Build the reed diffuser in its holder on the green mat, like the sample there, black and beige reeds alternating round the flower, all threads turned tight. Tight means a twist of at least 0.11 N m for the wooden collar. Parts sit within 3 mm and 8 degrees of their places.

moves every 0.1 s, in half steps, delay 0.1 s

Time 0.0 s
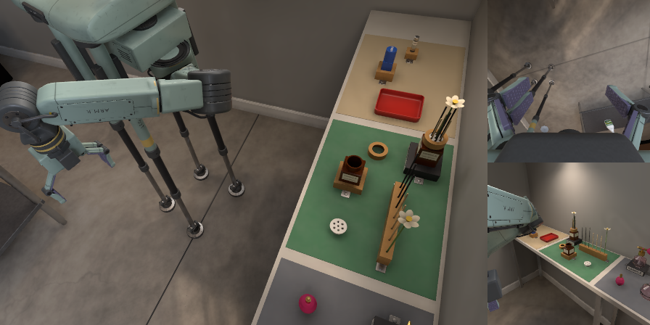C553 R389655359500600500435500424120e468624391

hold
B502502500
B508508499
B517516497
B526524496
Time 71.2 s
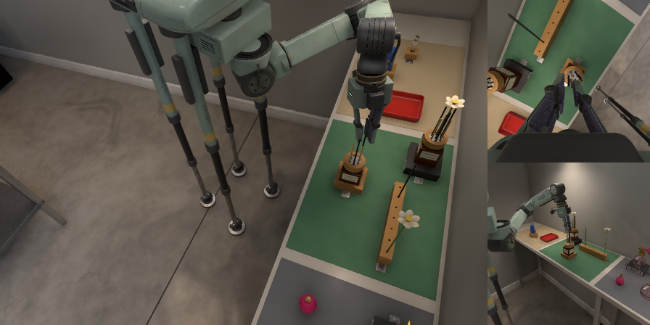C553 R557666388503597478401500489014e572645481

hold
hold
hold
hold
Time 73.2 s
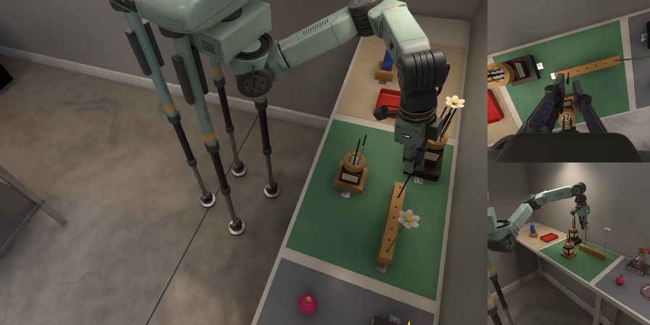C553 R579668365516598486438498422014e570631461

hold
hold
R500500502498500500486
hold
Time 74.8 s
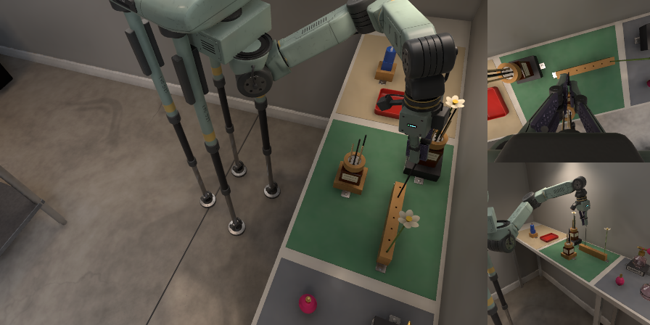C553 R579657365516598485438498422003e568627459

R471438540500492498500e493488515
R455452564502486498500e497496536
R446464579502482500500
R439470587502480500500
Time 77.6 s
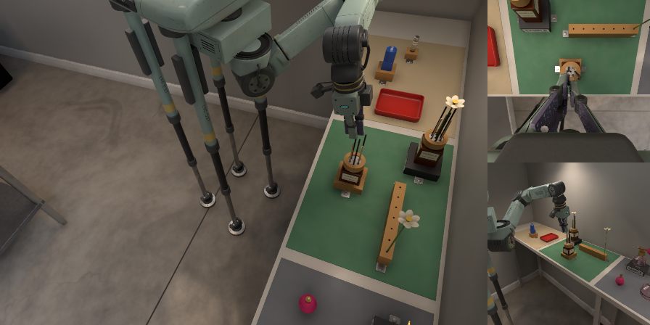C553 R550665389520598491460500408003e564625478

R500504500
hold
hold
R500500500500500500510
R500500500500500500508
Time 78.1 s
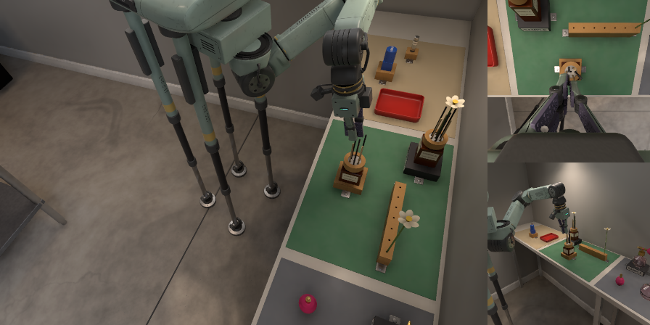C553 R550666389520598491460500408003e565626479

hold
hold
hold
hold
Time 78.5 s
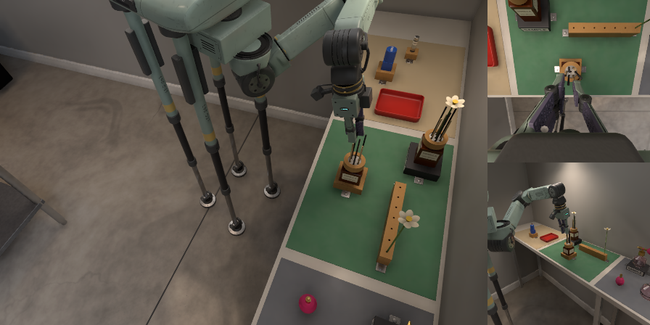C553 R550666389520598491460500408014e565626479

R502480496500500500540
R503462488500502500540
R507458465500510500540
R513466439500520500500e521514432
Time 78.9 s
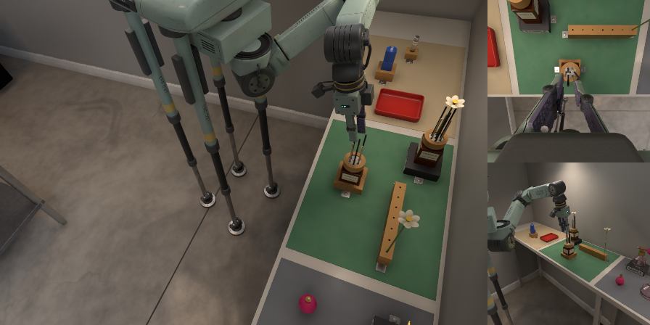C553 R551662388520598491460500409022e564624477

R519478414500528500500e525524410
R520490400500532502500
R522492392500532500500
R521492390500534500500
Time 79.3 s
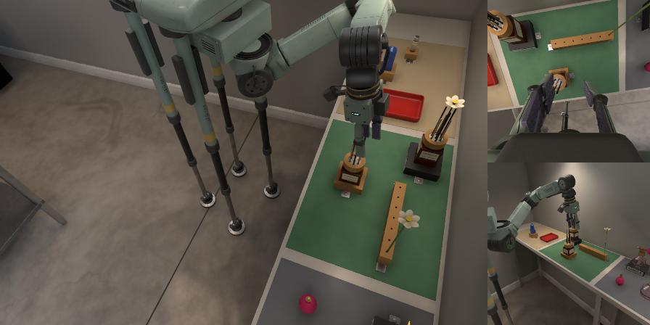C553 R554657372517598488444500417056e568627461

R524492392498534500500
R524492392498534500500
R524492392498534500500
R524492394498532500500
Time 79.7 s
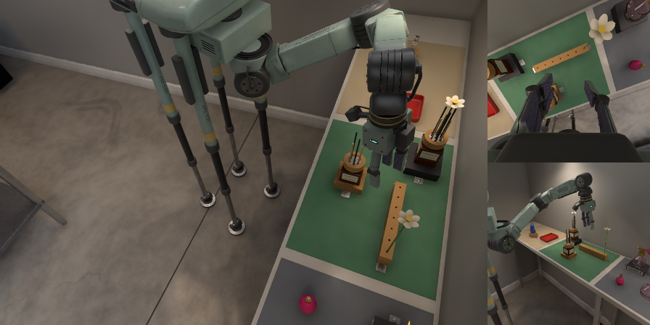C553 R559655350513598485426499432056e567629442

R522502404498528500500
R518512422498522500500
R514528447498514498500
R512542469498508498500
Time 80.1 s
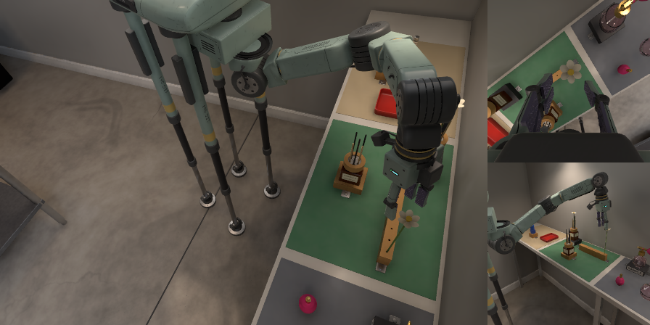C553 R563655331508598483414498449056e562631424

R509546483
R505538490
R504522496
hold
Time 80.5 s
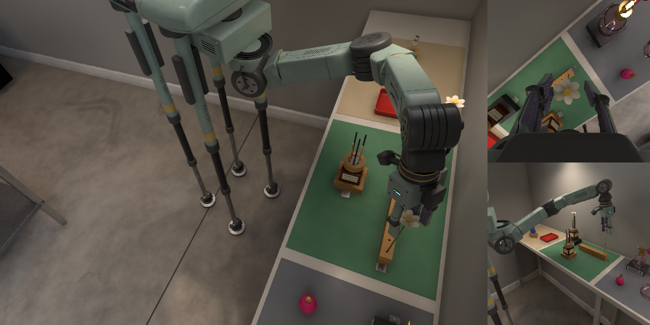C553 R565664326508598483412499452056e563635421

R500500500
hold
R500500500500500500480
R500500500
hold
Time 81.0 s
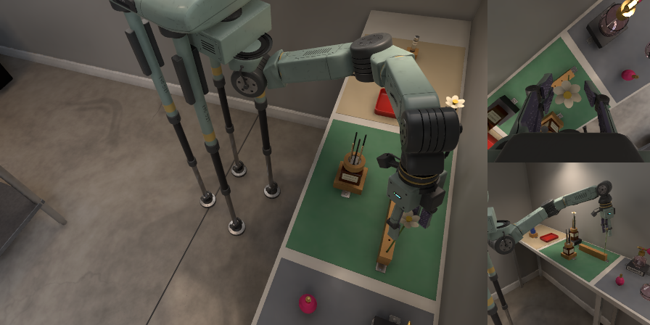C553 R565665326508598482412499452054e563636422

hold
hold
hold
R500496500
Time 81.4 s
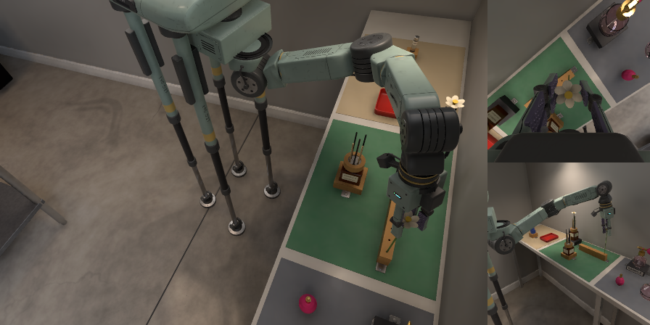C553 R565665326508598482412499452039e563636421

R500476500
R500452500
R500428500
R500418506
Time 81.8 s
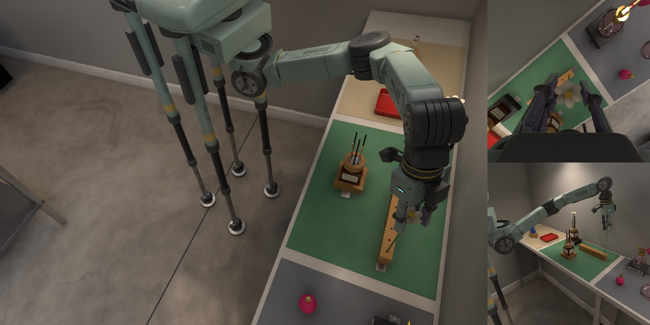C553 R565656326508598482412499452039e561632420

R500418522
R495428544
R494440571
R491450587500500498500
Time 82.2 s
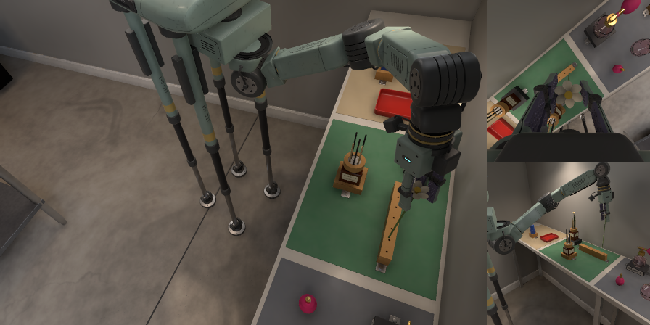C553 R565642332508598482412498452039e558626421

R490454597
R488456601
R488456601
R488454601502500500500
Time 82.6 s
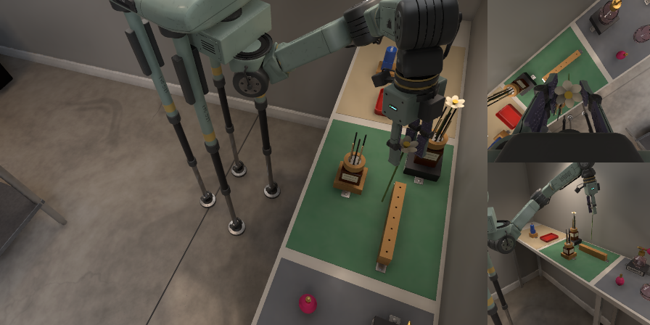C553 R562633352510598481412499452039e562621437

R488454601
R488456597
R489462583502500500500e491480563
R491470567e484476557
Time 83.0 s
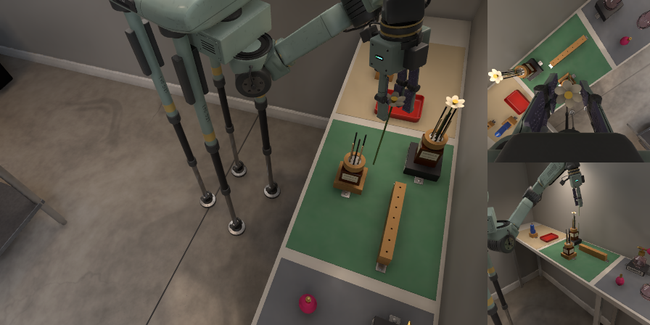C553 R560623372510598481412500452039e562618453

R495482541e487482535
hold
hold
hold
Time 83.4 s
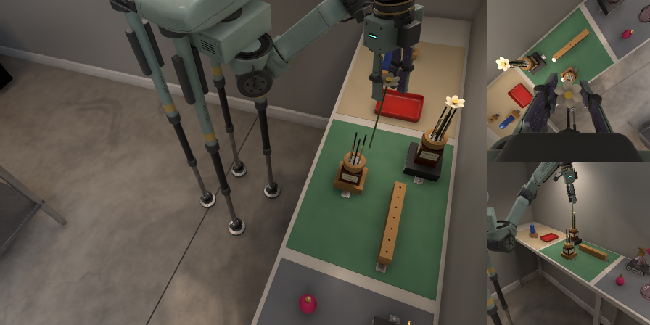C553 R559620379510598482412500452039e560615461

R491500511502500500500
R484502521
R480504528
R482510527
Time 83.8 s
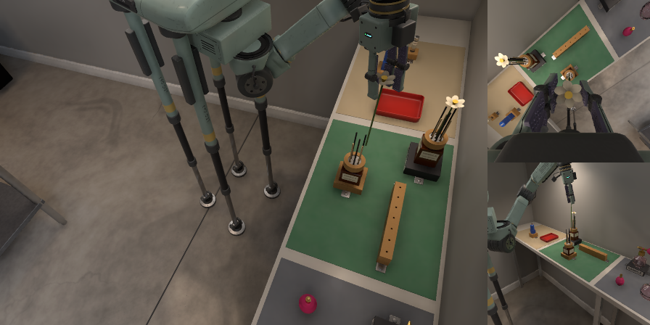C553 R557620381511598483412501452039e560615462

R487524519
R493540509
R498558502e516524521
R500566500
